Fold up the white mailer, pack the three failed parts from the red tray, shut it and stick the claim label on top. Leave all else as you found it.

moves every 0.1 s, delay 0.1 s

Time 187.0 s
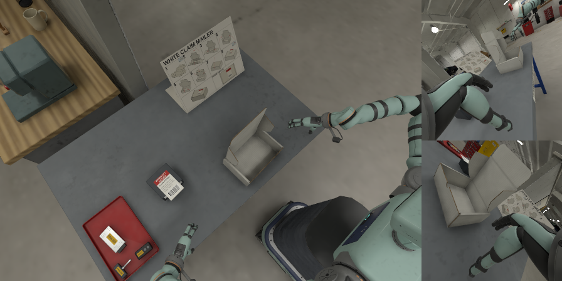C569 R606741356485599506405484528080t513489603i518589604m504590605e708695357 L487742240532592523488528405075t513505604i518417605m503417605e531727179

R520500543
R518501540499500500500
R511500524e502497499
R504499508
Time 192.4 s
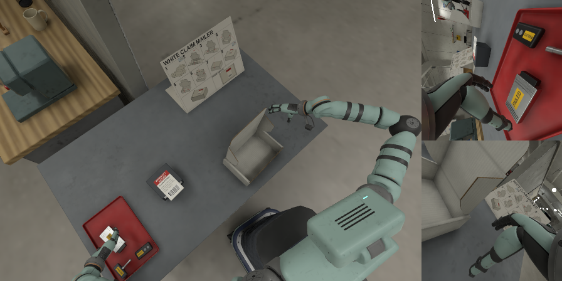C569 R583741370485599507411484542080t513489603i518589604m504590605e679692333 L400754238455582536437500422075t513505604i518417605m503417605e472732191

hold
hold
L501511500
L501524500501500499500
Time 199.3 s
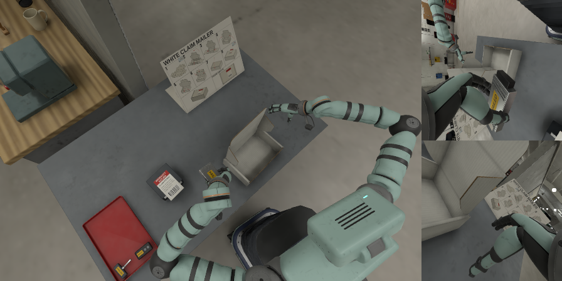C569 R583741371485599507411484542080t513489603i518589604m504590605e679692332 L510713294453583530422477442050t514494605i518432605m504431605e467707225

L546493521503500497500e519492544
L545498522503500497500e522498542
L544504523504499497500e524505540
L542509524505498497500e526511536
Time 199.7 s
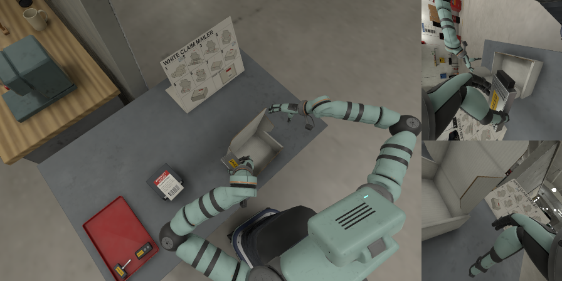C569 R584742371485599507411484542080t513489603i518589604m504590605e679692332 L530711304455583533422481441050t514494605i518432605m504431605e475702245

L539515524505498497500e527518532
L537520524505498497500e528523528
L534525525504498497500e528528523
L531527525504497497500e528531518
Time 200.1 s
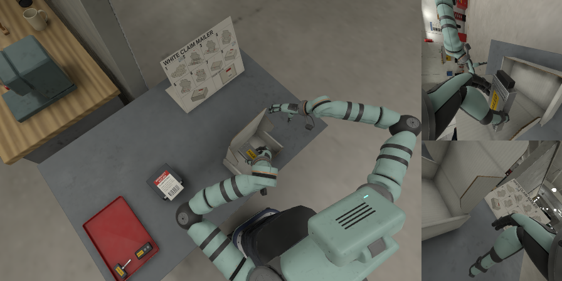C569 R584742371485599507411484542080t513489603i518589604m504590605e679692332 L547718316457583536423488437050t514494605i518432605m504431605e487708259

L529530524505497497500e527533513
L527533523505497497500
L524535523505497497500
L523536524505497497500t500461490
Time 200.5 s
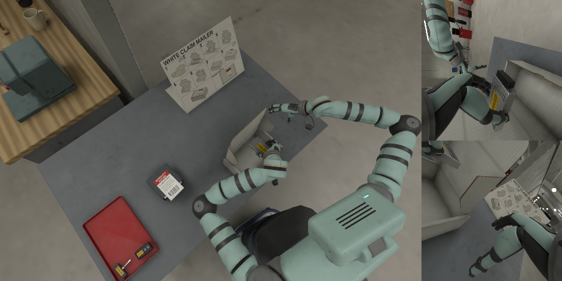C569 R584742371485599507411484542080t513489603i518589604m504590605e679692332 L560732328459583539426495433050t514494605i518432605m504431605e500720266

L514532521504497498500
L499525515
L491520510
L490520507
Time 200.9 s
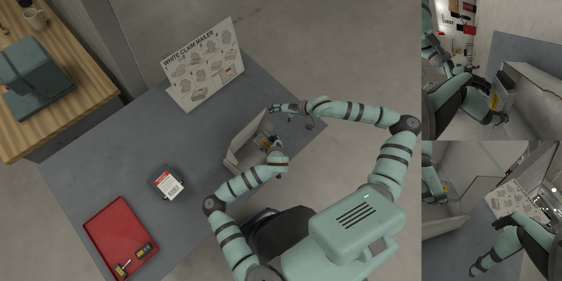C569 R584742371485599507411484542080t513489603i518589604m504590605e679692333 L566746337460582541429500430050t513494604i518432605m504431605e507730267

L493522505
L497524501
L500524499
L500524498
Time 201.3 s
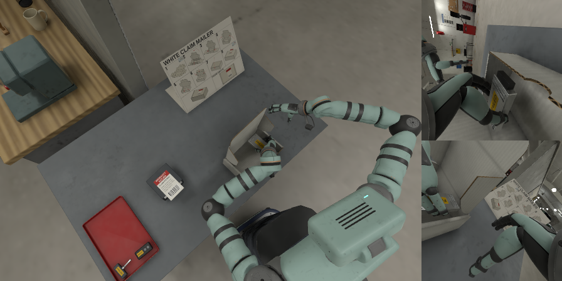C569 R584742371485599507411484542080t513489603i518589604m504590605e679692332 L563757340460582541429500430050t512494604i518432605m504431605e506735263

L500521498
L500515498
L500510498
L499504499
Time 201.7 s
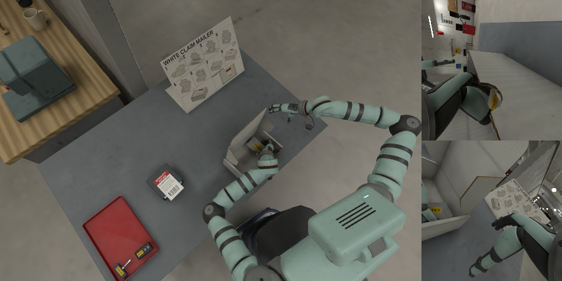C569 R584742371485599507411484542080t513489603i518589604m504590605e679692332 L563767340460582541429500430050t512494604i518432605m504431605e507740261

L499501499t501479498i499514498m500508499
Lt500501500i500501500m500501500
Li500499500m500499500
Lt500501500i500498500m500498500
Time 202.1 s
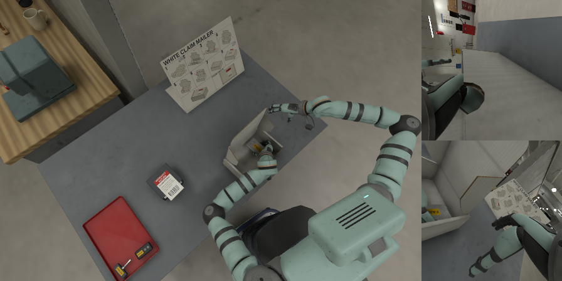C569 R584742371485599507411484542080t513489603i518589604m504590605e679692332 L563769340460582541429500430052t513496605i518432605m504431606e507741260

Li500498500m500497500
Lt500501500i500497500m500497500
Lt500506499i500492500m500491500
Lt500505499i500492500m500488499
Lt500502500i500496500m500489499
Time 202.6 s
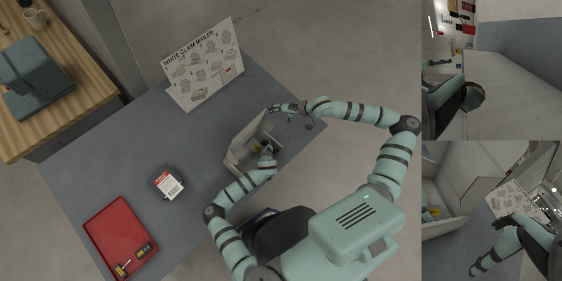C569 R584742371485599507411484542080t513489603i518589604m504590605e679692333 L563769340460582541429500430060t513499604i518426605m504426606e507741260

Li500499500m499492499
L500495499t500498501
L500490499m499498499
L500481499m500500499
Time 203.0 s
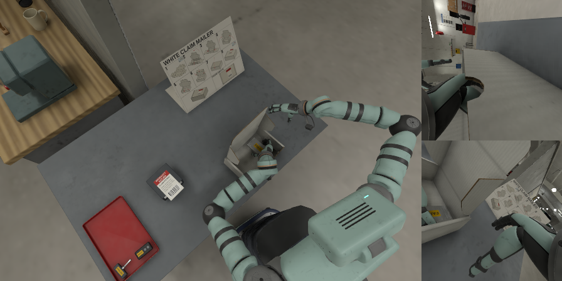C569 R584742371485599507411484542080t513489603i518589604m504590605e679692333 L563768340460582541429500430070t513501604i518422605m503415605e507740260

L500469499m500501500
L500461499m500502501
L500456499m500503501
L500465498m500505501
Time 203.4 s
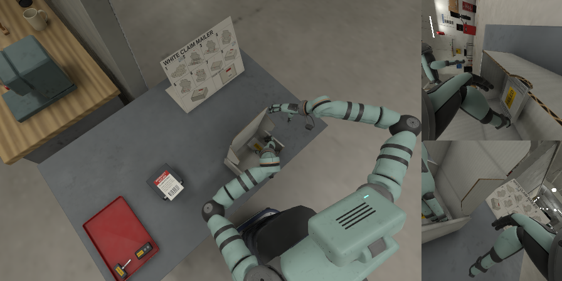C569 R584742371485599507411484542080t513489603i518589604m504590605e679692332 L563756340460582541429501430068t513500605i518422605m503416605e506735263

L500483498
Lm500503500
hold
hold
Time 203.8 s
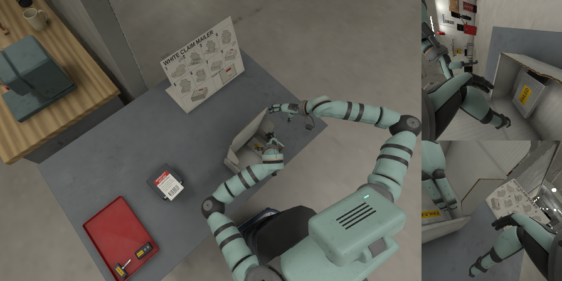C569 R584742371485599507411484542080t513489603i518589604m504590605e679692333 L563748340460582541429500430066t513500605i518422605m503421605e506731266

hold
hold
L498499498
hold
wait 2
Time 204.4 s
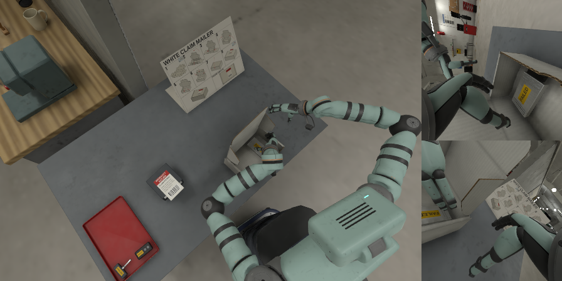C569 R584742371485599507411484542080t513489603i518589604m504590605e679692332 L562748340460582541429500430065t513500605i518422605m503422605e506731266

L489496479496499496500t500496500i500505500m500505500
L478494460492497492500t500491500
L472493455490495490500t500497500i500505500m500505500
L470493456489494490500t500497500i500505500m500505500
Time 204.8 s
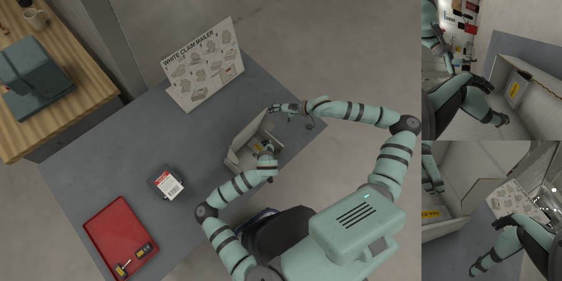C569 R584742371485599507411484542080t513489603i518589604m504590605e679692333 L557747329466588534431501428056t513494605i518426605m503426605e500732261

L469494457489493491500t500501500i499500500m501500500
L468494458489493491500t500491500i500505500m500503500
L467494460489492490500t500500499i500502500m500502500
L465495461490491491500t500496500i500504500
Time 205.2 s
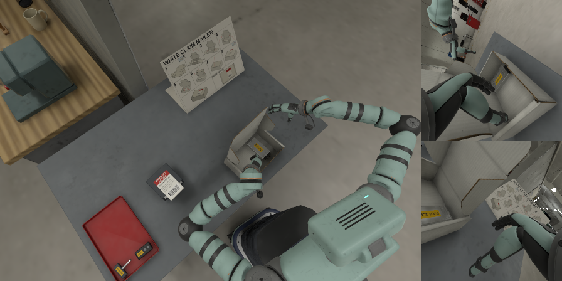C569 R584742371485599507411484542080t513489603i518589604m504590605e679692332 L543745310477596517438499421048t513491605i518430605m504429605e485730248

L462496462490490491500t500501500i500499500
L461496463490488491500i500499500
L459496465490487492500e479487451
L458497468491487493500e484487450
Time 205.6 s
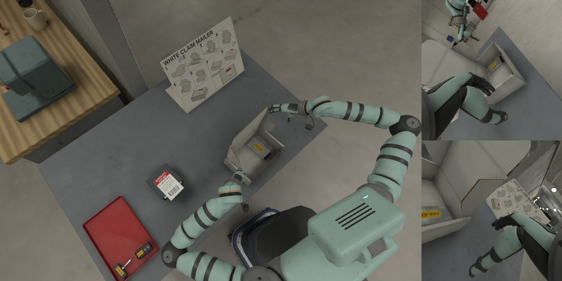C569 R584741370485599507411484542080t513489603i518589604m504590605e679692332 L527743293489599501452496412048t513491605i518431605m503430605e472725228

L456498470492486494500e488485449
L455499471493484495500e492483448
L454501472494483496500e497482451
L453501473494483497500e500482453
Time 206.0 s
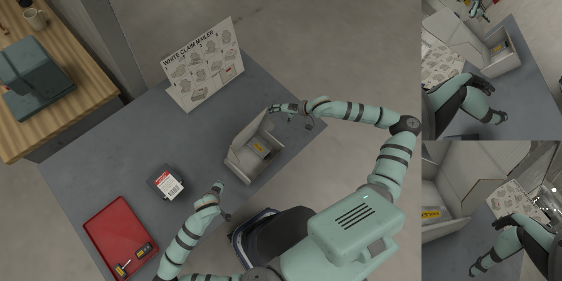C569 R583741370485599507411484542080t513489603i518589604m504590605e679692332 L508743280500599489472490405048t513491605i518431605m503430605e467719204

L453502474496483497500
L454502475497483499500
L454503474498482500500e509481463
L454504473499482501500e511486465
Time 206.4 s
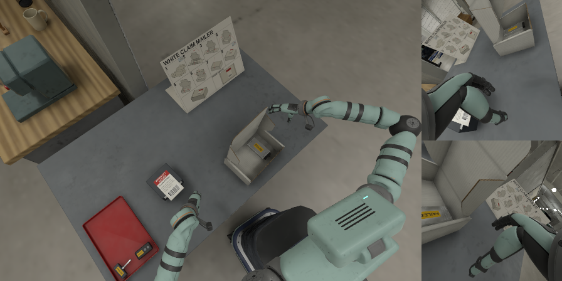C569 R583741370485599507411484542080t513489603i518589604m504590605e679692333 L488745269507599485497485401048t513491605i518431605m503430605e468710183

L455504472499483502500e511492470
L455505472500483502500
L456505472501483503500
L458505469502484504500
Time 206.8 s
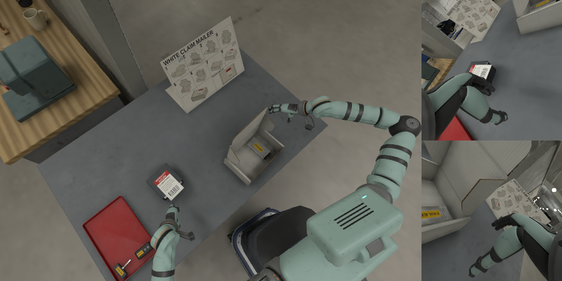C569 R583741370485599507411484542080t513489603i518589604m504590605e679692333 L468747257510599488523486404048t513491605i518431605m503430605e474707168

L459506467502484504500
L460506466502484505500
L461506465503485505500
L462506464503486505500e517523485
